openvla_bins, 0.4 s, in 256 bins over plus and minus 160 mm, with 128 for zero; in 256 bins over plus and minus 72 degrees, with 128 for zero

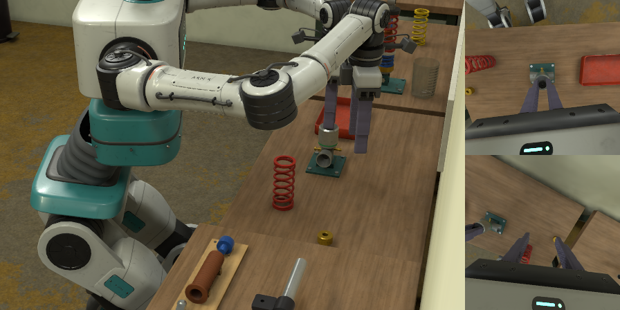R 254 -35 1570, 0 87 49, 0 49 -87, 69. L 227 -81 1812, -1 87 49, 20 -48 86, 20. Base. Camera 932, 0 -87 -49

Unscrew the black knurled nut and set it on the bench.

128 128 128 128 128 128 137 128 128 128 128 54 87 27 128 128 128
